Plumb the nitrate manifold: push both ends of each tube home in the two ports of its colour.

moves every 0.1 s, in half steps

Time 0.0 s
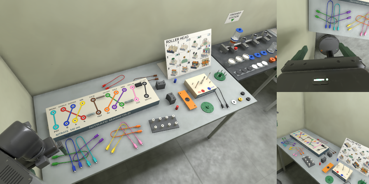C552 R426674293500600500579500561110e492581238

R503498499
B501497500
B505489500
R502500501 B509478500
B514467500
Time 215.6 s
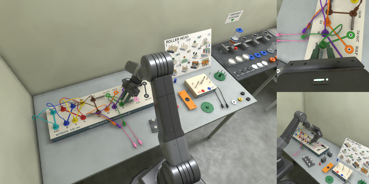C552 R487731405455581462437501578024e524613365

R518450499493526486500
R510456491491530485500
R508460486491530485500
R504462480492528484500
R502466473492528484500
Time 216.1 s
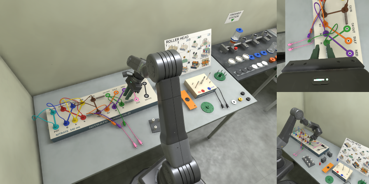C552 R490719402457584468461515591024e527604355

R505474467492530484500
R507482462490530483500
R506494459490530483500
R504504458492530484500
R506510459492528484500
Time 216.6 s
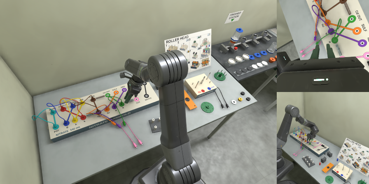C552 R491716393462588472492527596024e527597346

R505516461491528485500
R503522465491530485500
R505524467492530484500
R506528470492528484500
R504532474492528484500
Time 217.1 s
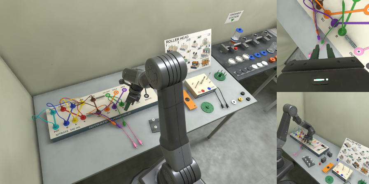C552 R492722384468591474523535591024e525595342

R503534476492530484500
R503534477492530484500
R504536480492528484500
R504534484493528486500
R503530486494522489500
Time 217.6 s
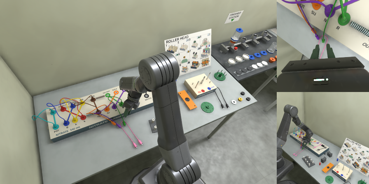C552 R493732378474593474552536578024e520598345

R503524488495516491500
R501512492498508495500
hold
hold
hold
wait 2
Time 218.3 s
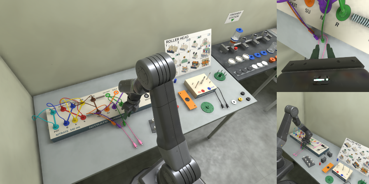C552 R493735377476593474559536573024e518600346

hold
R495520491501502498500
R489542485501506496500
R487550484500506494500
R489546485500506496500
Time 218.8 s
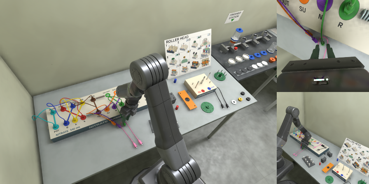C552 R491744375479594474562533571024e514604349

R493536486501504498500
R496524490
R498510495
R501502498
hold
R503500499500500500476
hold
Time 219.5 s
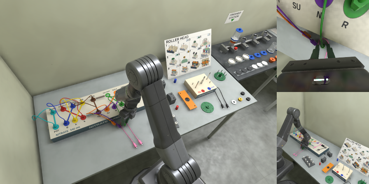C552 R490749373479594475564533570024e510607351

hold
hold
hold
hold
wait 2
R504468506502498501500
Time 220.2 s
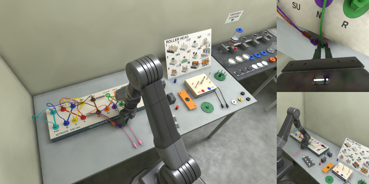C552 R490749373479594475564533570013e510607351

R508436512505494504500
R506412511511484511500
R502404512515476517500
R498402521516474519500
R499408534516474519500
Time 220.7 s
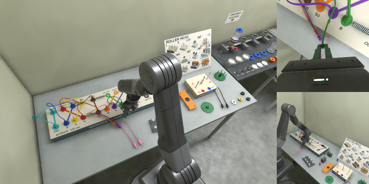C552 R491729376473594480550531581013e522594338

R501424556518472520500
R502444576518472520500
R496464589518472520500
R490478593519474518500
R474488591519474518500
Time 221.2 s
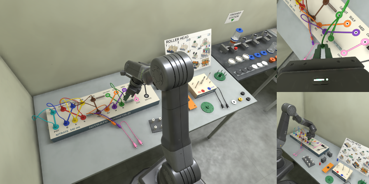C552 R490712398459590488519522596013e529593341

R457496586518474520500
R443506578518474520500
R435516569518474520500
R438540553518474520500
R445564536516476519500
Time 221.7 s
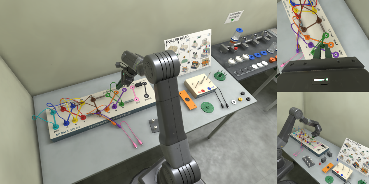C552 R477715418447584490494508599013e523605356

R445576514512484513500
R443574496
R445548486
R450518486502500501500
R470502490
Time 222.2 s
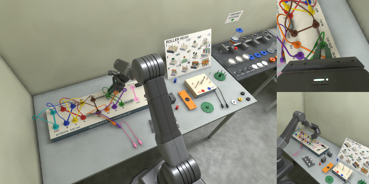C552 R462732421442581490483501599013e514616363

hold
hold
hold
hold
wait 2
R500504500
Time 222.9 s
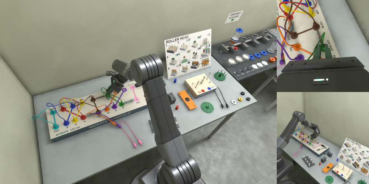C552 R460732420442581490483500599013e514616363

R500510500
R500518500
R500522500
R503526499
R501532498
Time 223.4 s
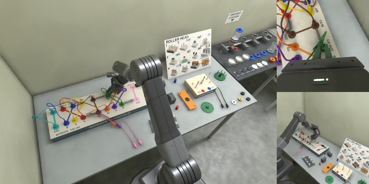C552 R459735420441580490483500599013e513619365

R501538498
R501542498
hold
R501536498
R501518498
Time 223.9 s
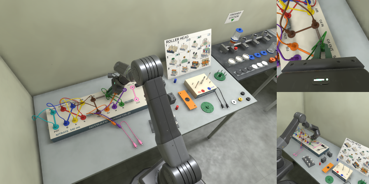C552 R459736420439578490483500599013e513620367

R499500497
R499496497
R501494498
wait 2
R501496498
R501498498500500500511
hold
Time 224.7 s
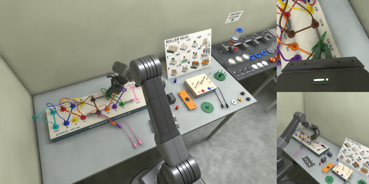C552 R459736420441580490483501599013e513619365

hold
hold
hold
R501500498
R503496499
R516472502501502498500
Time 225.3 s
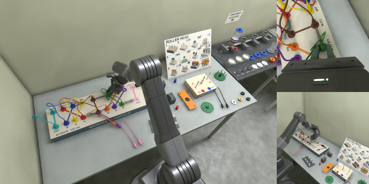C552 R459736420442580490483501599024e513619365

R531446504500504496500
R535420503498510488500
R533406505497516481500
R526398500496520479500
R520402493496522477500
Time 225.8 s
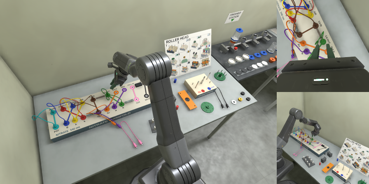C552 R467717421449586493493504600024e519606354

R522416468495522476500
R525434439495522476500
R526466415495522474500
R525498400495522474500
R523520399495522476500
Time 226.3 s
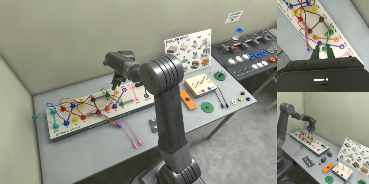C552 R474701404471596498518508598024e521592334

R523532401495522476500
R522546408495522476500
R522556414495524476500
R521566422495524474500
R518576430495522474500
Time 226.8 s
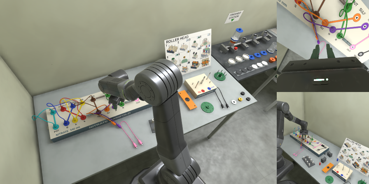C552 R479713382491600497538506592024e517590326

R514584443495522476500
R514586456496520479500
R511574468496516483500
R510552476498512488500
R507526488
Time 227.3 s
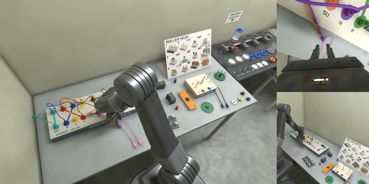C552 R482735369511599493556500583024e503599330

R504508495
hold
hold
hold
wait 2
R505520498497500497500
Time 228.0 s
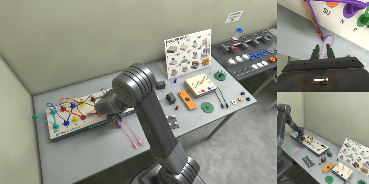C552 R483737368511599492556500583024e502599331

R508542497496498494500
R504550500496498494500
R497546501496498494500
R494536504
R492522503
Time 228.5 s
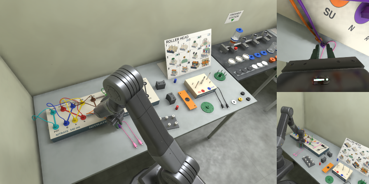C552 R482748369516598489555500584024e494608337

R497508503
R500502500
hold
R501498498500500500476
hold
hold
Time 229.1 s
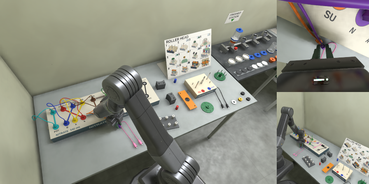C552 R482749369516598489555500584014e493609338

hold
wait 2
R513484505500496500500
R526472510500490500500
R539478516500486500500
R546492521500482500500
